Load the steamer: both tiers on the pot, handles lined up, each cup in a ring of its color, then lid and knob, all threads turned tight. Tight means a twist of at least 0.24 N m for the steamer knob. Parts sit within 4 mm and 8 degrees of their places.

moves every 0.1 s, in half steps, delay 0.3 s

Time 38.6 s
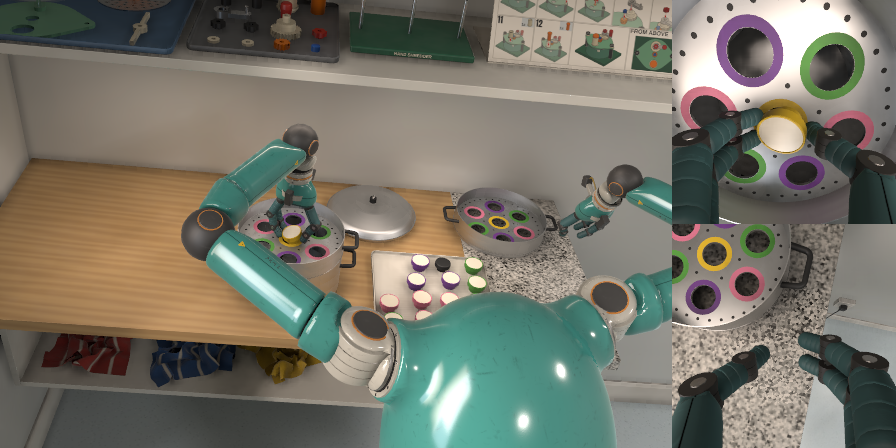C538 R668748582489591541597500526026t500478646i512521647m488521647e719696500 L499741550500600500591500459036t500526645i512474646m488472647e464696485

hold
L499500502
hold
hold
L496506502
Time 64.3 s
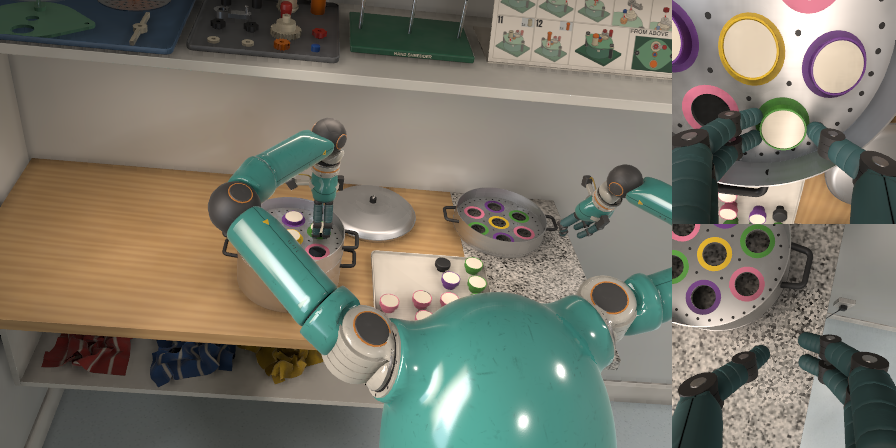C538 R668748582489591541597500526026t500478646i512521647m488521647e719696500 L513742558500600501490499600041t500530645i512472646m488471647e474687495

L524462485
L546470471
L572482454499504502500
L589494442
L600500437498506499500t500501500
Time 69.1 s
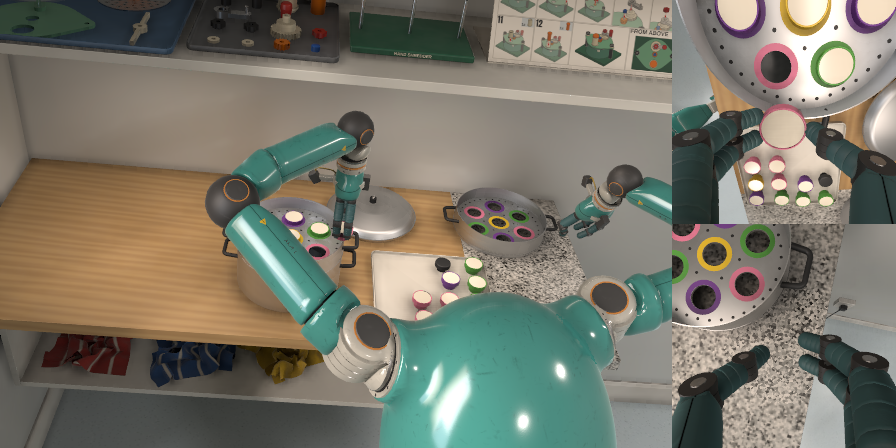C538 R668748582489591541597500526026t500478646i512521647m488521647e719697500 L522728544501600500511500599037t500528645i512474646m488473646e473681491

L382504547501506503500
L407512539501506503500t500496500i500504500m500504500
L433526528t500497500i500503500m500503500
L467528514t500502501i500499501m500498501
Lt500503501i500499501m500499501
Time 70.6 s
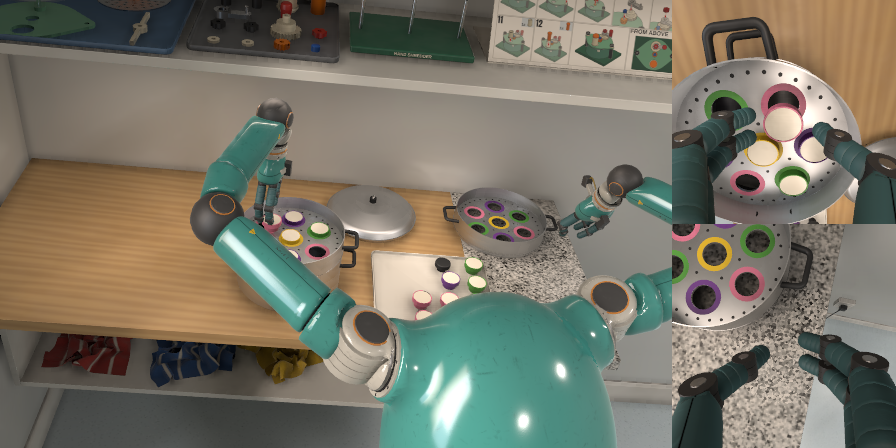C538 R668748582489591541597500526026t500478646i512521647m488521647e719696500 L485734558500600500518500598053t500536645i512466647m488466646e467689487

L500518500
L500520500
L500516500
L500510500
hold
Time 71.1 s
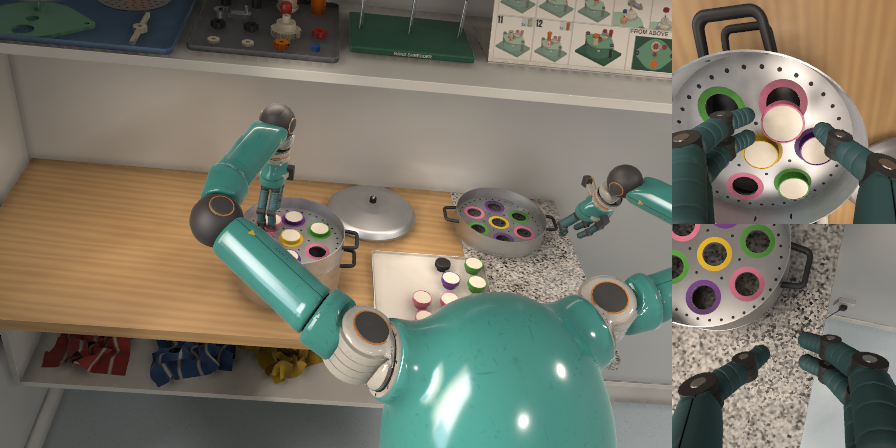C538 R668748582489591541597500526026t500478646i512521647m488521647e719696500 L486737558500600500518500598054t500536645i512465647m488465646e467689487

hold
L500502500t500499500i500502500m500501500
L500504500t500490500i500510500m500510500
L500502500498500499500t500489500i500512500m500512500
Lt500489500i500510500m500511500
Lt500498500i500502500m500501500
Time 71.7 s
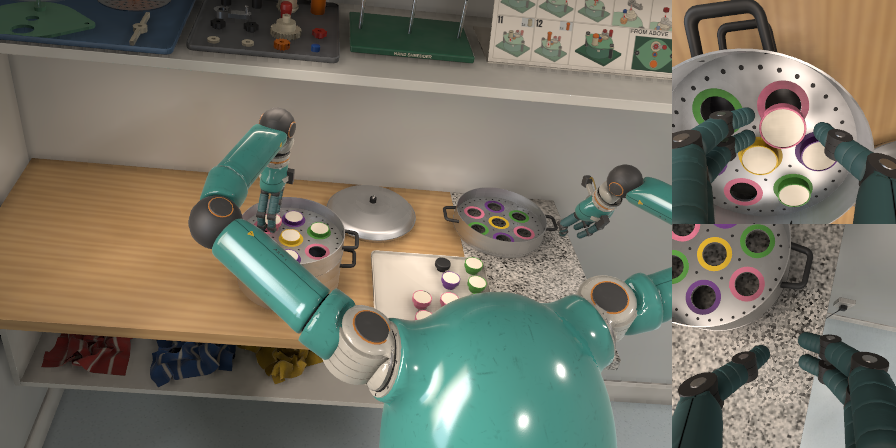C538 R668748582489591541597500526026t500478646i512521647m488521647e719696500 L486739558500600500518500598053t500536645i512466647m488465646e467690487

Lt500495499i500503499m500502499
L500498500t500494498i500504498m500503498
L500494500t500492498i500507498m500506498
L497490501m500506499
L494490501i500506499
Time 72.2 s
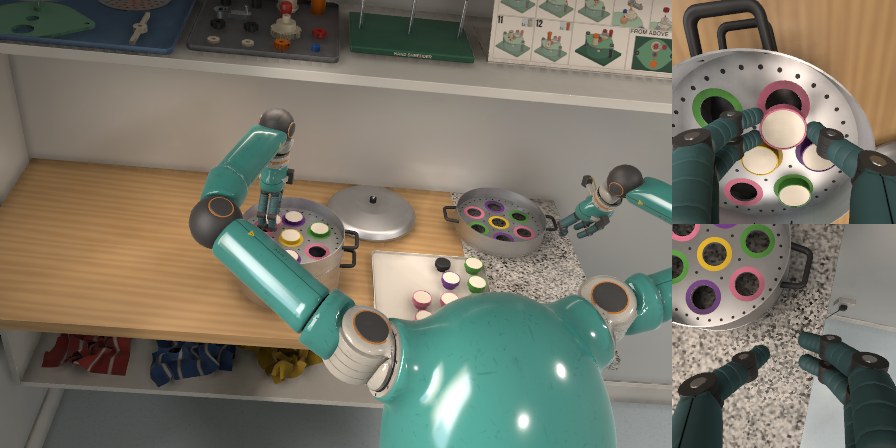C538 R668748582489591541597500526026t500478646i512521647m488521647e719696500 L486739558500600499518501598038t500528646i512474647m488473647e467691487

L492492502
L488494504
L486496503
L489498502
hold
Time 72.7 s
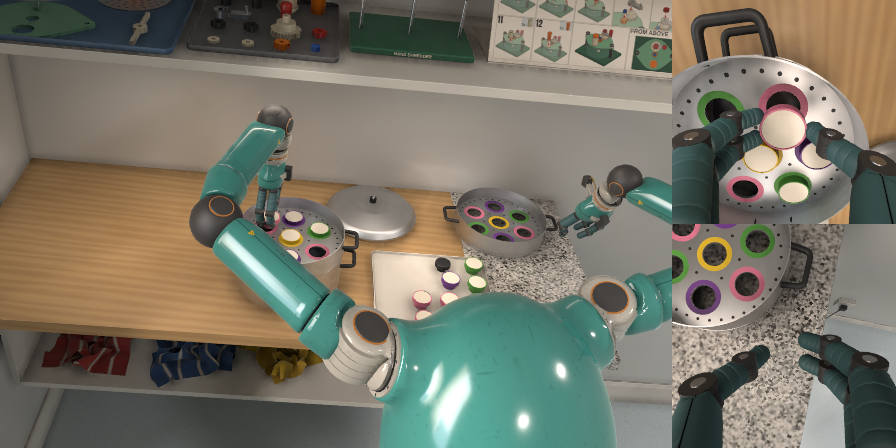C538 R668748582489591541597500526026t500478646i512521647m488521647e719696500 L485737559500600499518501598037t500528645i512474647m488474646e467690487

hold
hold
L500510500502500501500
L499520497
L499526497
L498522499
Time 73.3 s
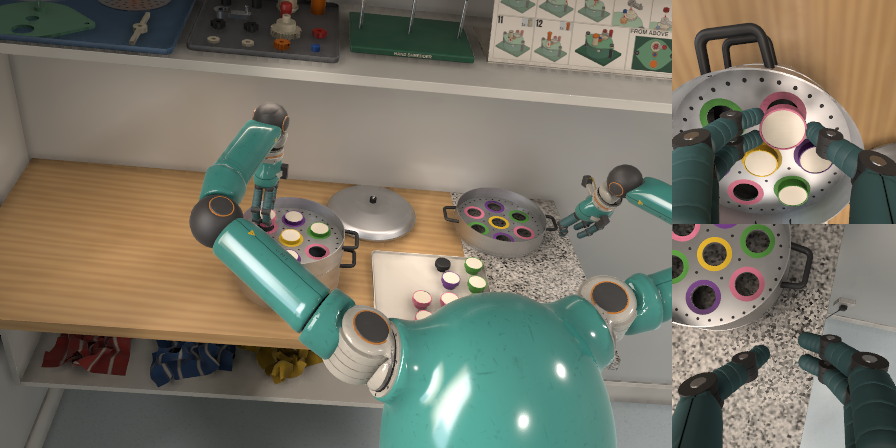C538 R668748582489591541597500526026t500478646i512521647m488521647e719696500 L483737559500600499518501598037t500528645i512474647m488474647e467690488

L500514500
hold
hold
hold
L500498500t500496499i500503499m500503499
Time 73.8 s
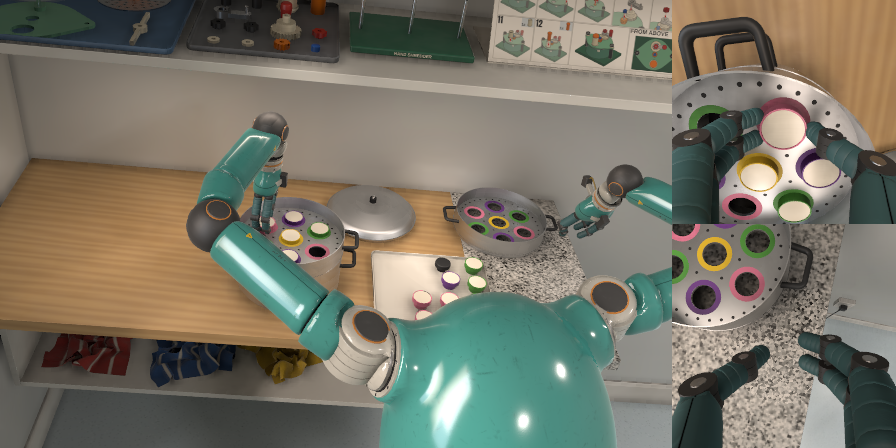C538 R668748582489591541597500526026t500478646i512521647m488521647e719696500 L483742559500600500518500598037t500528645i512474647m488474647e466692487

Lt500501500i500501500m500501500
Lt500502500i500498500m500498500
L500498500t500503500i500497500m500497500
L500494500t500503500i500496500m500496500
L500488500t500506500i500493500m500493500
L503472499
L508458498
L532460488500504500500
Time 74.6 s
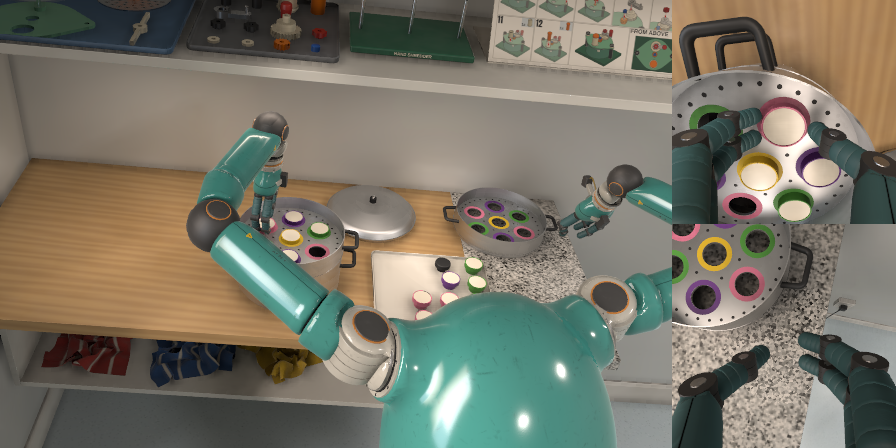C538 R668748582489591541597500526026t500478646i512521647m488521647e719696500 L483741559500600500518500598043t500531645i512471647m488471647e466692487

L561472473500506500500
L589484461500508500500e502480489
L609494452500512500500
L621500448498514499500
L624500448498514499500
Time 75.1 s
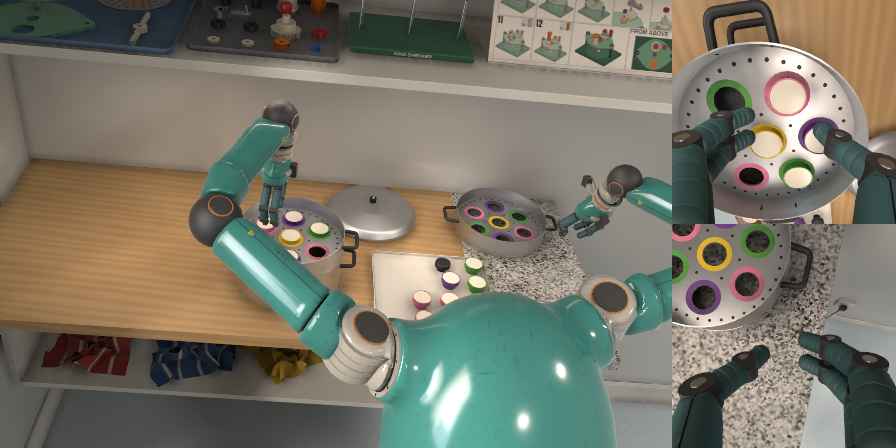C538 R668748582489591541597500526026t500478646i512521647m488521647e719696500 L490733556500600500520500598053t500536645i512466647m488465647e467688486

L622500447498512499500
L622500447499512497500e532478528
L618504449499512497500
L610514451500512500500
L602534455498512499500
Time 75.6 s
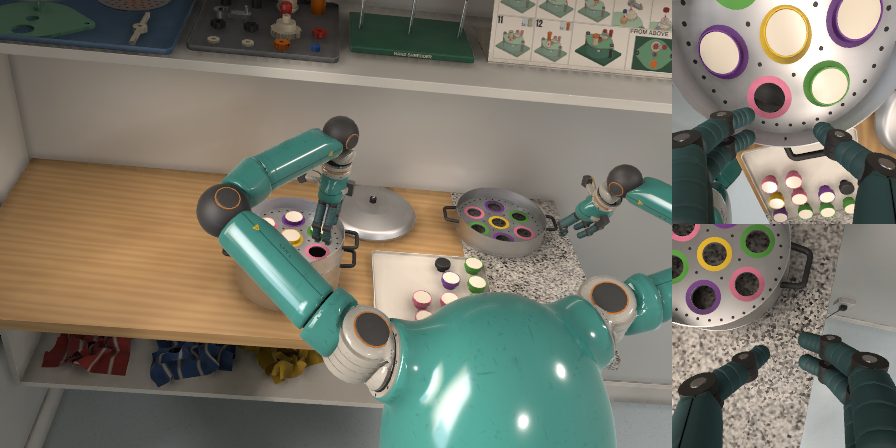C538 R668748582489591541597500526026t500478646i512521647m488521647e719696500 L521732543499600500531500595053t500536645i512466647m488465647e471684489

L593554461498512499500
L593572461498512499500
L592580460501512498500e559520556
L589580461501514498500e567520554
L584574464499512497500e569522551
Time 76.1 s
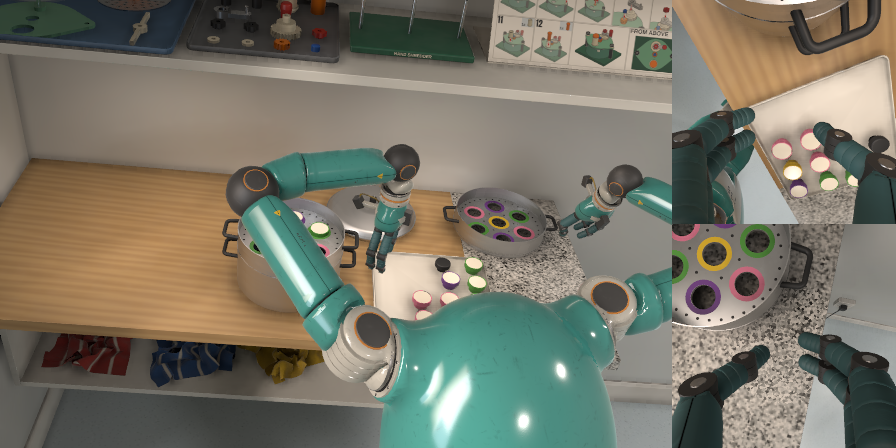C538 R668748582489591541597500526026t500478646i512521647m488521647e719696500 L550739530499600500542500591053t500536645i512466647m488465647e482682501

L567558472498510499500
L548542479
L522522488501504498500
L507506497501502498500
hold
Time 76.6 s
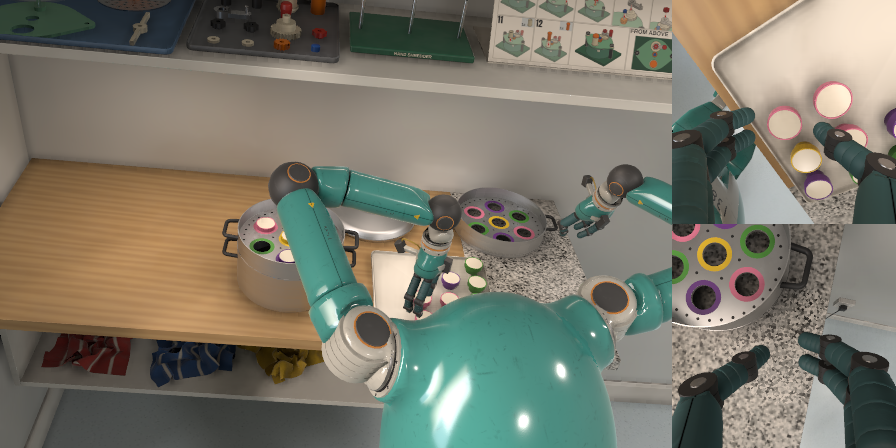C538 R668748582489591541597500526026t500478646i512521647m488521647e719696500 L573758521500600500551500586053t500536645i512466647m488465647e500687515

hold
L498512503
L495524504
L496526502
L500522500
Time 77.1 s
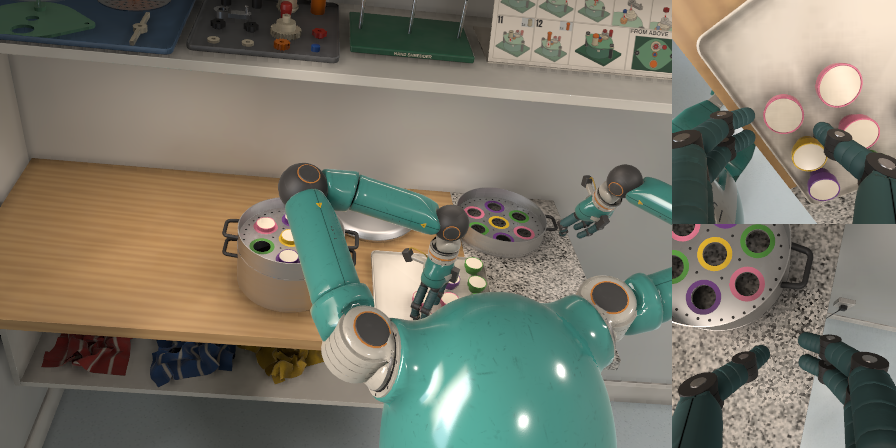C538 R668748582489591541597500526026t500478646i512521647m488521647e719696500 L576761519500600500553500585053t500536645i512466647m488465647e503688516

L500514500
L500504500
hold
hold
L500502500t500492500i500509500m500508500
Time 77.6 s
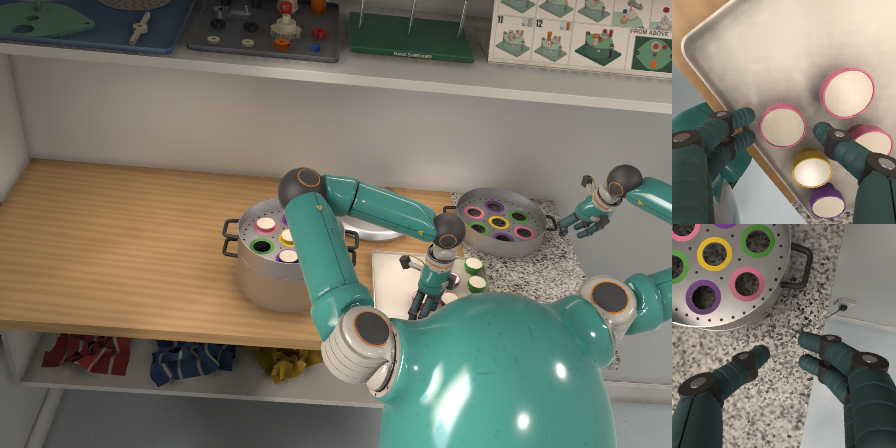C538 R668748582489591541597500526026t500478646i512521647m488521647e719696500 L575767520500600500553500585053t500536645i512466647m488465647e503692518

Lt500488500i500512500m500512500
L500502500t500488500i500511500m500512500
Lt500497499i500503499m500503499
Lt500495498i500504498m500503499
L499496502t500494498
L499476502t500492498i500506499m500505499
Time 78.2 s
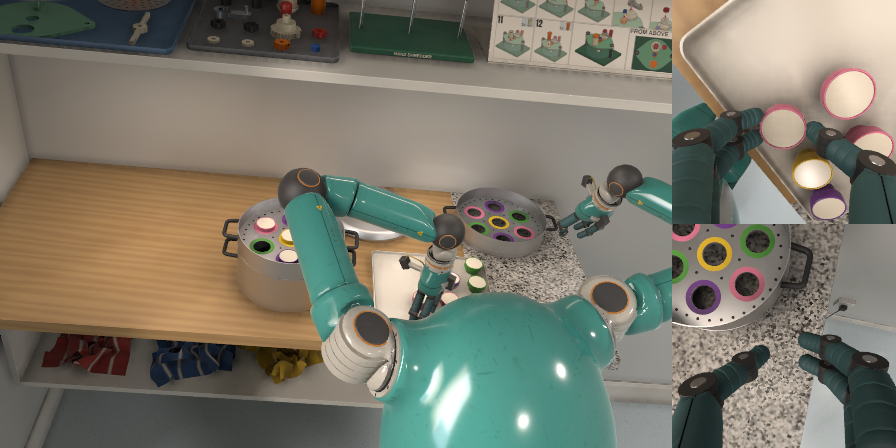C538 R668748582489591541597500526026t500478646i512521647m488521647e719696500 L575767520500600500553500585037t500528646i512473647m488473647e503692518

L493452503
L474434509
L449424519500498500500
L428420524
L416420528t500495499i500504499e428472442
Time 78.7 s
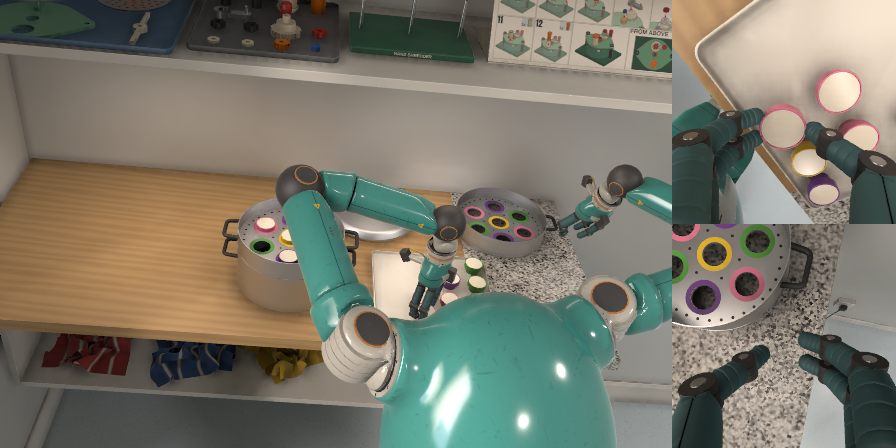C538 R668748582489591541597500526026t500478646i512521647m488521647e719696500 L574760520500600500553500585037t500528645i512474647m488473647e502689516

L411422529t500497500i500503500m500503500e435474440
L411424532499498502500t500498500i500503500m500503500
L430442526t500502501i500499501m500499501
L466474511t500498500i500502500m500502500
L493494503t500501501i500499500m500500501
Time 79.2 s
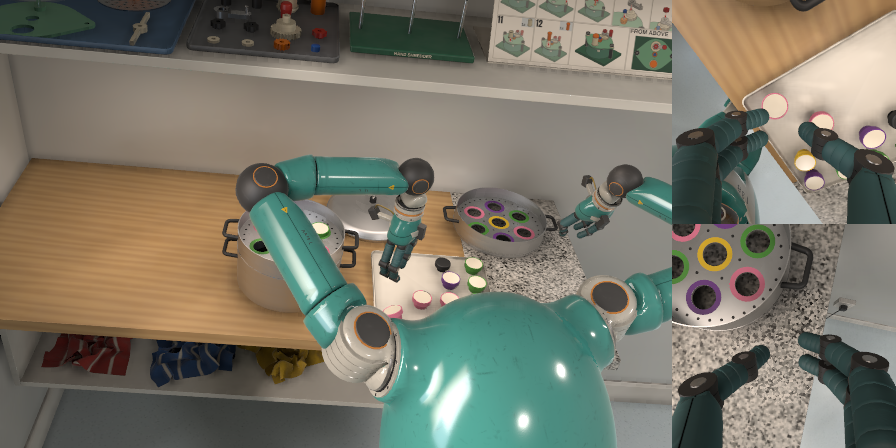C538 R668748582489591541597500526026t500478646i512521647m488521647e719696500 L553739527501600500552499585026t500521644i512479646m488478646e485682503

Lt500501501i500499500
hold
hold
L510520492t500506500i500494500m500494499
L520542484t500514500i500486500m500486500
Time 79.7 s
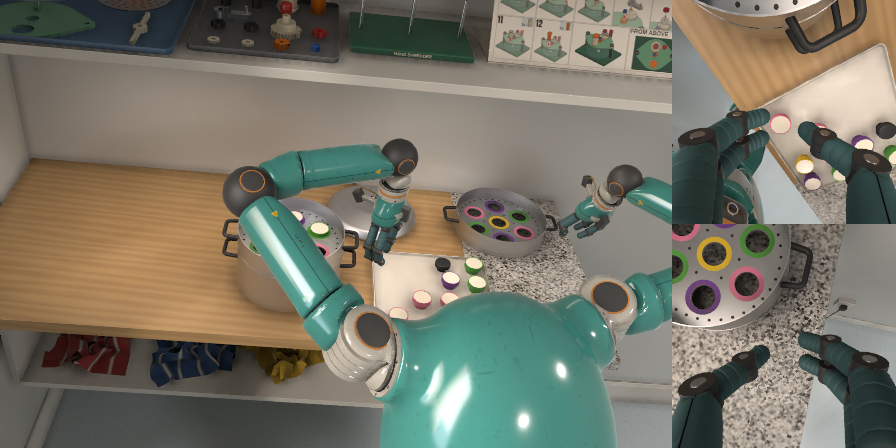C538 R668748582489591541597500526026t500478646i512521647m488521647e719696500 L547733530500600500551500586026t500522645i512479646m488479647e480680497

L532564478500498500500
L540580472t500508500
L544588469500496500500i500497500
L542582470e527526535
L533564476
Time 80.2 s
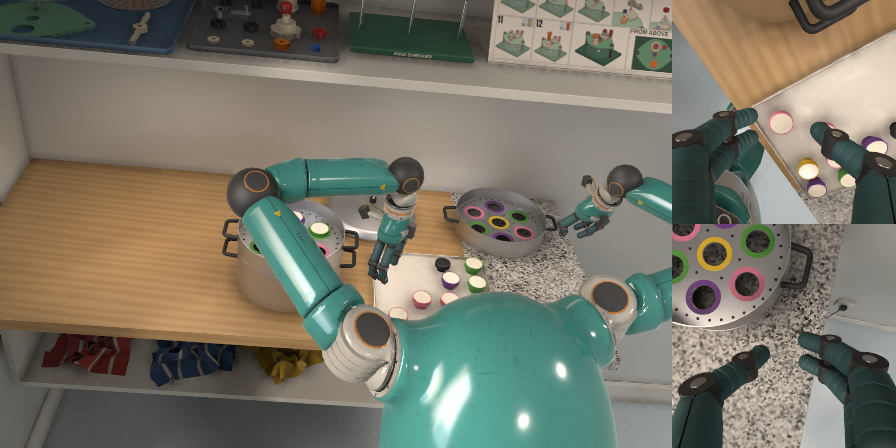C538 R668748582489591541597500526026t500478646i512521647m488521647e719696500 L552744526500600500551500586050t500535646i512467646m488467647e481683500

L523544484
L511524491
L502508497
hold
hold
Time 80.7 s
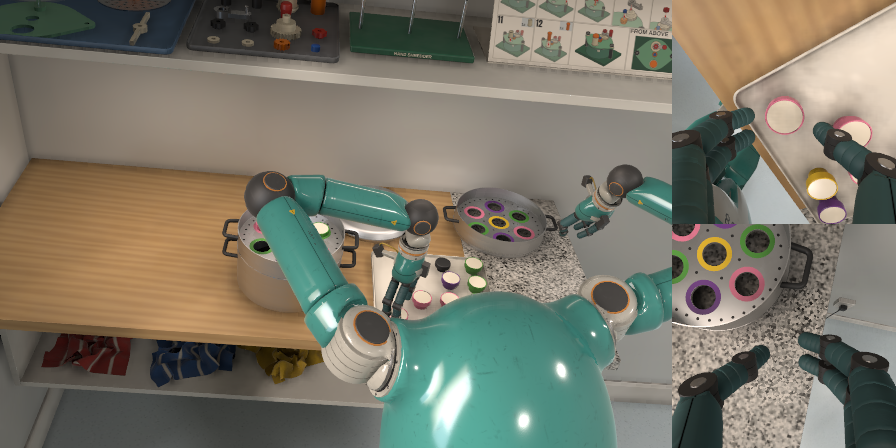C538 R668748582489591541597500526026t500478646i512521647m488521647e719696500 L561761520500600500549500587053t500536646i512465646m488465647e488690509

L499512504
L500524507
L499526504
L500520500
L501512498
hold
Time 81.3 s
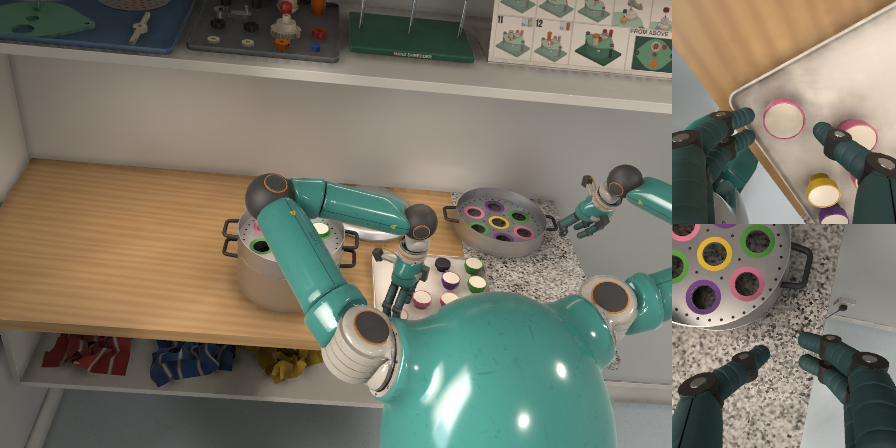C538 R668748582489591541597500526026t500478646i512521647m488521647e719696500 L561764521500600500549500587053t500536646i512465646m488465647e488692510

hold
hold
L499502502t500492500i500508500m500509500
L499504502t500488500i500512500m500512500
L500504500t500488500i500512500m500512500
Lt500497499i500502500m500503499
